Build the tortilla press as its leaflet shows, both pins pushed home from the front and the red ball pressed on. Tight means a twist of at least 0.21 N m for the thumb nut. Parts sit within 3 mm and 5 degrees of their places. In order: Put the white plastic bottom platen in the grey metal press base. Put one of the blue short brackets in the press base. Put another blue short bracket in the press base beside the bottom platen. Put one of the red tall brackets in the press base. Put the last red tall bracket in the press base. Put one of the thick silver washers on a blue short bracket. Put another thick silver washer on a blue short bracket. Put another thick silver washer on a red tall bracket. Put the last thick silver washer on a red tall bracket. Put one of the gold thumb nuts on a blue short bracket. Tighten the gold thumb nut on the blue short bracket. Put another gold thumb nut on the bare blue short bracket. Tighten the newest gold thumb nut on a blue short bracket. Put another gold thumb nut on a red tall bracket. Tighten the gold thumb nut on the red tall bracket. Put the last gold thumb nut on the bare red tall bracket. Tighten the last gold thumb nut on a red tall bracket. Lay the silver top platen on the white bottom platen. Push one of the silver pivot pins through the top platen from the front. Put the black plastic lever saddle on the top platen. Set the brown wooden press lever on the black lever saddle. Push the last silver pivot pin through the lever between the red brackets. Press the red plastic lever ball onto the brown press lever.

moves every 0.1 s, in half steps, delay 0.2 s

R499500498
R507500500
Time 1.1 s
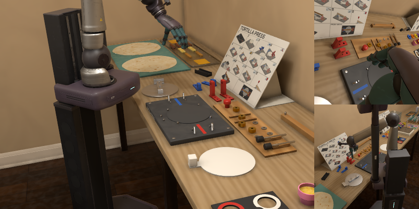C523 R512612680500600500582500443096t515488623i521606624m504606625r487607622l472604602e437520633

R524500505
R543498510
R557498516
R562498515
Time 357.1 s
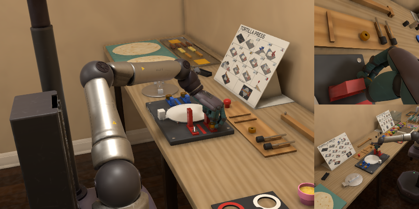C523 R543662576500600500591500459000t531556613i521557623m506557622r490543556l478542551e452594525

R489498504500512500500t489504500i499488496m497490497
R489498501501512502500t489501502i499489497m498491497
Rt489478510i502502501m500502502r500498507l501498506
Rt489478510i502502501m500502502
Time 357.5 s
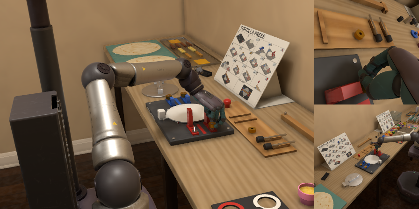C523 R543661576501600500588499453000t529556615i521557624m507558624r490543556l478542551e452595526

Rm500502502
R499498498500500500500t486475509
R496500498t484472509m500500499r500500502l500500502
Rt482468509m500499499r500500502
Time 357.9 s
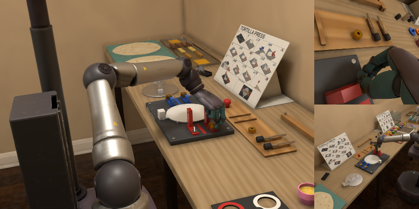C523 R543661576500600500587500451000t529554617i523560626m506560626r490541563l479540557e453596526

Rt480467507r500500502l500500502
Rt478465506
R484502500t475464505r500499501
R481494499t473462504r500499501
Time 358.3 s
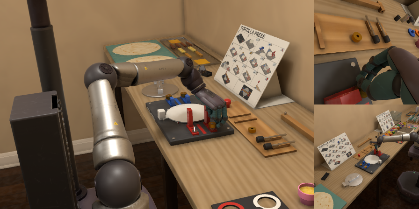C523 R545660576501600500587499450000t526548620i523560626m506559625r490541565l478540559e454596527

R477484499499494503500t470454501i500507500m500507500
R465482499500480504500t469451499i500511500m500511500l500499501
R453480502500464504500t468453498
R449482504499454505500t467455498
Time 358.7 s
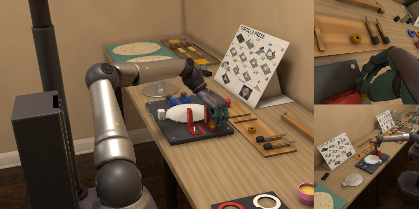C523 R546660575502600500587499450004t524543621i523563625m506563625r490540566l478540559e454596527

R453490502499450505500t470454498
R491504500499452503500t503499500
R506502499501452502500t517519504
R503500498501452502500t518521503
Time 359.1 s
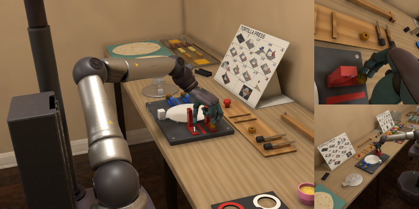C523 R538658576500600499597500474055t493500620i523570625m506570625r490540566l478539560e448589521

R499500498502456499500t511513501
R499502498502472499500t506506500
R499508498502486499500m500502501
R499514498
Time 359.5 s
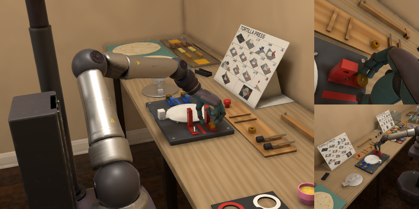C523 R539658576499600500600501501033t513522624i523570625m506569625r490540566l478539560e450582515

R499518498
R497524499m500504502
R497526499
Rm501506504
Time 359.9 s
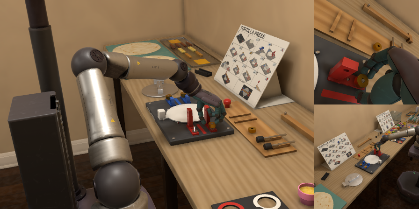C523 R540659576500600500600500505031t515523625i523570625m506567623r490540566l478539560e450581514

Rm501508506
Rm501509507
Rm501510508
Rm501511508
Rm501513508
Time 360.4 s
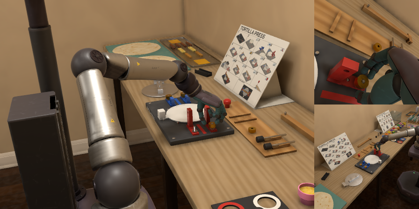C523 R540659576501600500600499505030t515523625i523570625m506566622r490540566l478539560e450581515

R495516499m501514508
R497510499m501516508
R501508497m501516507
R503508498m501517506
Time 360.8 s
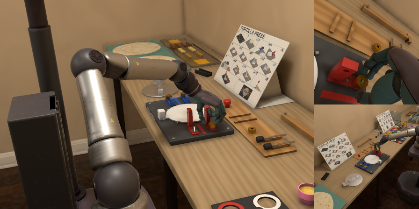C523 R540658576501600500600499505030t515523625i523570625m506567625r490540566l478539560e449581514

R504508500m501517505
Rm501518505
Rm501519505
R503510498m501519504
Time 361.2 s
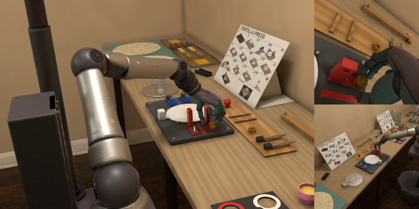C523 R540658576501600500600500505031t515523625i523570625m506567626r490540566l478539560e450581514

Rm502520504
R505508497
R508504498m501521504
R511500499m501521503
R508492498m499492497
R505490497m499485496
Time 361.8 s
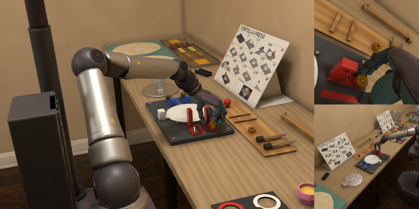C523 R540659576500600500600500504039t515523625i523570625m508584630r490540566l478539560e450581514

Rm499485497
hold
Rm500497499
hold
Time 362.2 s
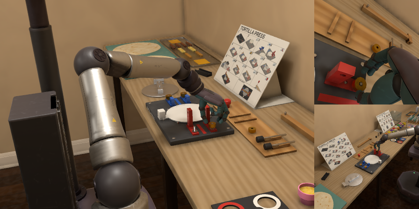C523 R542658576499600500600501504034t515523625i523570625m507574626r490540566l478539560e452580514

hold
hold
Rt500499500
R498500497
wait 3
R499502498
R497504499500502500500
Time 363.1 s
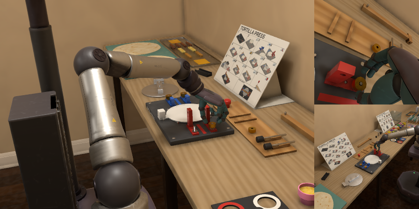C523 R541658576499600500600501504033t515523625i523570625m506571625r490540566l478539560e451580514

R497508499
R497510499
R498512497
R498512497
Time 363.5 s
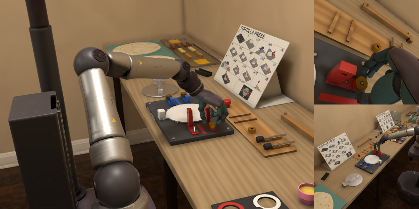C523 R541659576499600500600501503033t515523625i523570625m506571625r490540566l478539560e451581515

R499510498
R499508498
hold
hold
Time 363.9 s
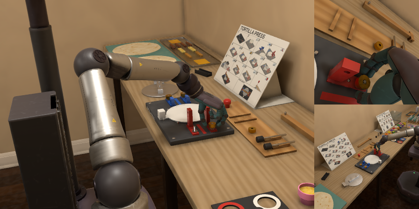C523 R541661576499600500600501503033t515523625i523570625m506571625r490540566l478539560e451581515

hold
R501498497500504500500t500502500i500499500
Rt500501500m500499500
R499498498500496500500
R499498498500484500500
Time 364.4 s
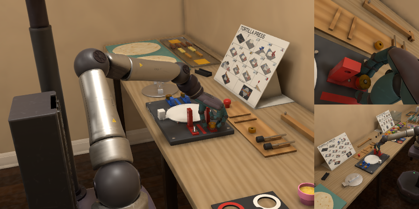C523 R541661576499600500600501502032t515523625i523570625m506571625r490540566l478539560e451582516

R499498498500482500500
hold
hold
Rt500506500i500494500m500495500
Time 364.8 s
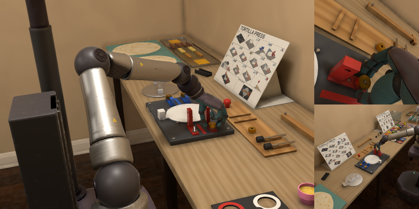C523 R541661576499600500599501510031t515524625i523570625m506570625r490540566l478539560e452580514

Ri500490500m500490500
Rt500506500i500495500m500495500
Rt500501500m499500500
Rt501517495i499493497m499495497r500500499l501501499
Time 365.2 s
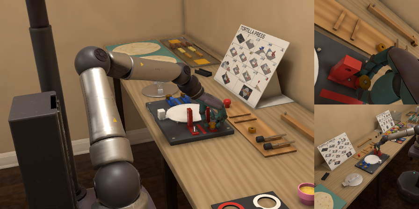C523 R541661576499600500599501510022t515527625i524564626m507565626r490540566l478539560e452580514

Rt503531488i498485495m499487494r500500497l501501497
Rt505539481i497480492m500482491
Ri497480492r500500497l501500497
R501496497502502499500t505538482i497479492m499482492r500500497l501500498
R501496497502512499500t505537482l500500498
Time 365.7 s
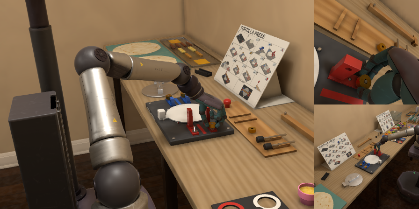C523 R541662576499600500599501510018t515531624i524564625m506564624r490540563l479540557e452580514

R501498497500522500500m499482492r500500497l500500498
R501498497500530500500t505536483i496481492m501485493l500500498e486536529
R501498497500534500500t505534484i496482493r500501497l500501498
R501498497500536500500t506533485m500486494l500501498
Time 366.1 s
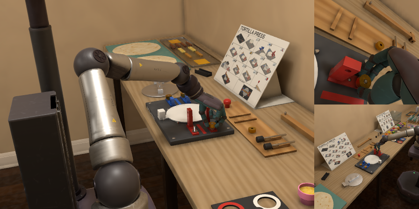C523 R541661576499600500600501500017t514531624i525563625m505562624r490540560l479540554e451583516

R501498497500536500500t507531486i496483494m500486494r500501498l500501498
R500498496500536500500t508530487i496484494r500501498
R500498496500536500500t509530488m500487494l500501499
R500498496498536501500t511529488i496485494r499501499l500501499
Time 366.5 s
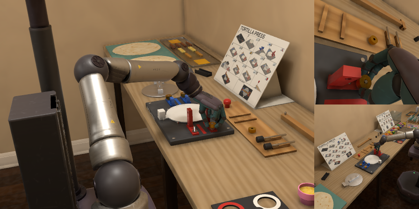C523 R541661576500600500598500482017t510531624i525562625m506563625r490541557l478541552e449587520

R500498496498536501500i496486495r499502499
R500498496500528500500
R500496496500520500500t514529489
R500496496500516500500
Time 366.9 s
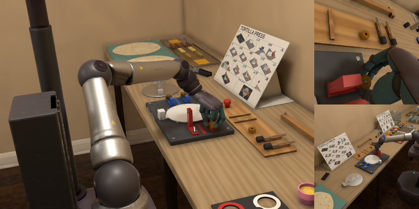C523 R541662576499600500593500462017t509531623i524562625m506563625r490543556l478542551e451592524

R500498496500514500500t516530488i497485494
R499498498500514500500
R499498498500512500500
Rt518530488
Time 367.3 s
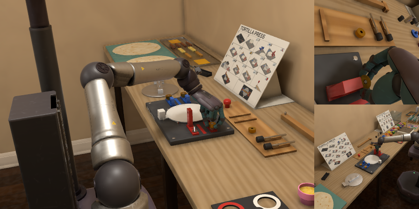C523 R541661576500600500589500454017t508531624i524562625m507563625r490543556l478542551e452595525

R499498498500500500500
hold
Rt520530487
hold
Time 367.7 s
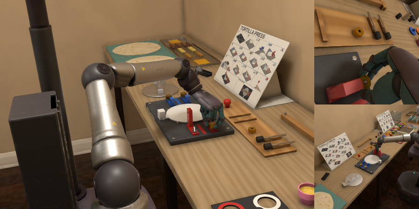C523 R541662576500600500588500452017t508531624i524562625m507563625r490543556l478542551e452596526

hold
Rt517530488
Rt510514496i498493498m499494498
Rt500499500i500501500m500501500
Rt500498500i500502500m500502500
Rt501496500i500504500m500504500
Rt504492500i500507500m500507500r500498502l500499502
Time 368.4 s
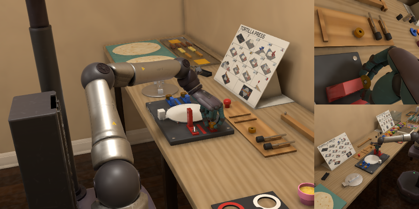C523 R541661576500600500588500453019t507529624i524563625m506564625r490543556l478542551e452595526

Rt506493500i500508500r500499504l500499503
Rt505496500i499504500m500502500r500498507l501498506
Rt503500500l501499504
Rr500500504l500500503
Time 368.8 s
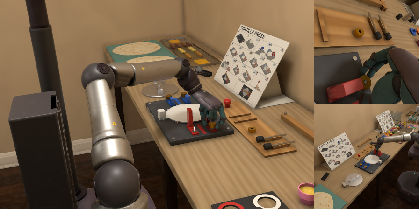C523 R541661576500600500588500452034t512522624i524571625m506571625r490542559l478541553e452595526

Rt501502501r500500502l500500502
Rt501501501r500500502
hold
Rr500500502l501500501
Rt501499500i500501501m500502501
R501484497t500497500i500503501m500503501r500499501
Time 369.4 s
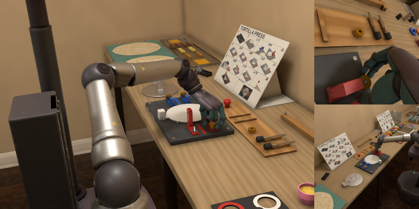C523 R541661576500600500588500452032t515523625i523571625m506570625r490541565l478540558e452595526

R501460497500498500500t500497500i500502500m500503500l500499501
R523444492500488500500
R556442484500472500500
R594460474500456500500
R619478471502444499500
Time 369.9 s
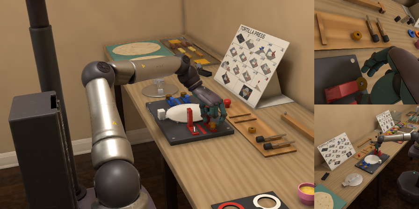C523 R542657576500600500589500454037t515520625i523573625m506573625r490540566l478539559e453593525

R621492470502444499500
R613498472502450499500
R590498476502460499500
R571498483502472499500
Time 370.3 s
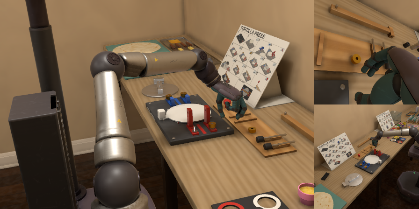C523 R560652572500600500598500481038t515520625i523573625m506573625r490540566l478539560e463585521

R544498489502482499500
hold
hold
hold
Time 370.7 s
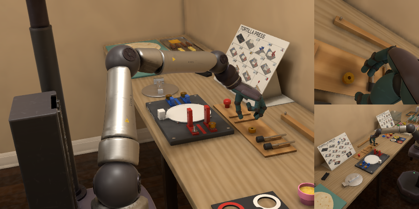C523 R574652569499600500600501500038t515520625i523573625m506573625r490540566l478539560e473581518

R499502498
R506518506
R511538515
R514558520
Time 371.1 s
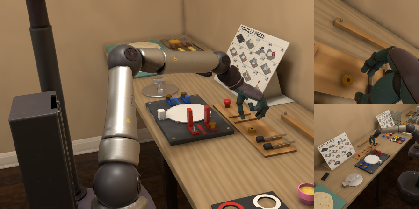C523 R574652569500600500600500502038t515520625i523573625m506573625r490540566l478539560e474581518

R511566515499502498500
R507560508e504538528
R501546502e500528521
R499526498e498518513
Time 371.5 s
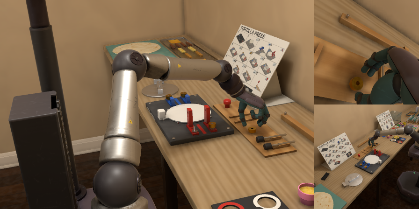C523 R577662572500600500600500501038t515520625i523573625m506573625r490540566l478539560e477586522

hold
hold
R499498498t500506500i500495500m500495500
hold
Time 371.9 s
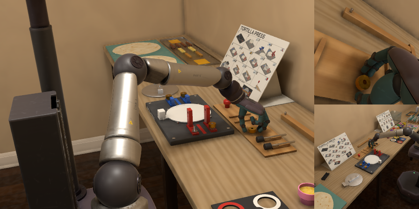C523 R577667572500600500600500501038t515520625i523573625m506573625r490540566l478539560e477590524

Rt500506500i500495500m500495500
Rt500505500i500495500m500495500
Rt500505500i500495500m500495500
Rt500505500i500495500m500495500
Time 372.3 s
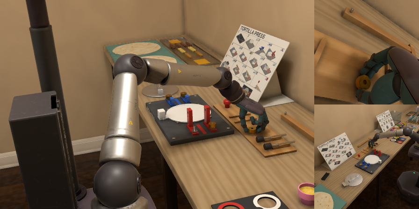C523 R577667572500600500600500501027t515526625i523568625m506568625r490540566l478539560e477590524

Rt500500499i501500500m500495500
Rt501504498i500498499m500499499
Rt501510498i499496499m500498499r500501498l501501498
Rt501511498i499496499r500500497
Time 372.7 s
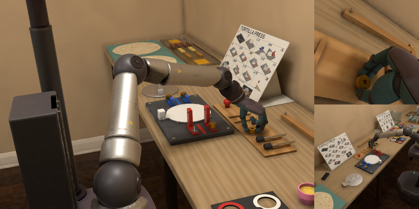C523 R577667572500600500600500501022t515527625i524565626m506563626r490540566l478539560e477590524

Rt500508499m500498499r500500497l501501497
Rm500497499r500500497
Rr500500497l500500498
Rr500500497l500500498
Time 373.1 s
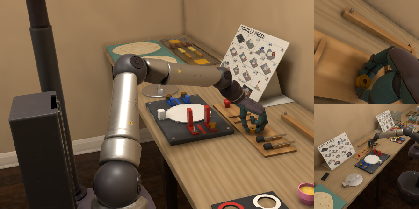C523 R577667572500600500600500501021t515529625i524565626m506564625r490540563l479540557e477590524

Rt501508498r500500497l500500498
Rr500501497l500501498
R498496497l500501498
R498480497r500501498l500501498
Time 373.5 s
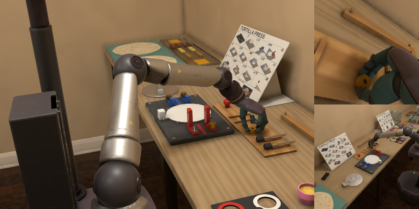C523 R577667572500600500600500501021t515529625i524565625m506564625r490540560l479540554e477590524

R496460498500498500500t501508498i499495499m500496498r500501498l500501498
R492434498500490500500
R477422497500480500500r500501499
R447424496502464499500t501510497r500501499
